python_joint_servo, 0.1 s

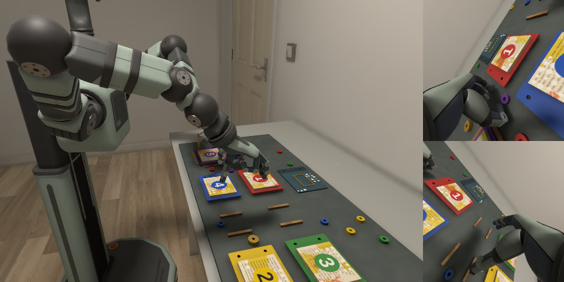R joints 162 47 11 113 29 -8 -46, 504 -323 140, 1 0 -100, 98 18 1, 81, tips 13 -11 103, 20 90 104, 5 89 105, -9 34 55. L joints 125 -15 51 94 53 4 20, 500 -67 35, -1 0 -100, -100 -3 1, 17, tips 14 -19 90, 14 -60 91, 6 -36 62, -8 -34 55. Torso joints 629. Base. Camera 422 -880 469, 1 92 -39, 100 -2 -2
right.servo_j([2.825, 0.817, 0.185, 1.978, 0.510, -0.138, -0.803])
right.gripper.move(0.081)
right.move_thumb(0.013, -0.011, 0.103)
right.move_index(0.020, 0.090, 0.104)
right.move_middle(0.005, 0.089, 0.105)
right.move_ring(-0.009, 0.034, 0.055)
left.servo_j([2.179, -0.266, 0.898, 1.639, 0.925, 0.071, 0.351])
left.gripper.move(0.017)
left.move_thumb(0.014, -0.019, 0.090)
left.move_index(0.014, -0.060, 0.091)
left.move_middle(0.006, -0.036, 0.062)
left.move_ring(-0.008, -0.034, 0.055)
torso.move(0.629)
base.move(0.000, 0.000, 0.000)

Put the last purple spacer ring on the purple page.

right.servo_j([2.822, 0.817, 0.185, 1.975, 0.509, -0.138, -0.804])
right.move_thumb(0.013, -0.010, 0.103)
right.move_middle(0.005, 0.090, 0.105)
left.servo_j([2.135, -0.267, 0.918, 1.615, 0.957, 0.097, 0.335])
left.move_index(0.014, -0.060, 0.092)
left.move_middle(0.005, -0.037, 0.063)
